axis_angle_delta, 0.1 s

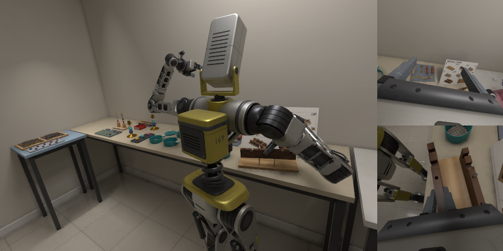R 339 -35 106, -28 53 -80, 87 50 2, 18. L 298 384 525, 90 -4 -43, 4 -98 18, 110. Base. Camera -535 -520 592, 58 75 -31, 76 -64 -11

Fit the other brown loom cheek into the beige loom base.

right position: -0.1 0.0 0.1; rotation: 0.67 0.58 0.46 0.1; gripper: 0.0
left position: 0.0 0.0 0.0
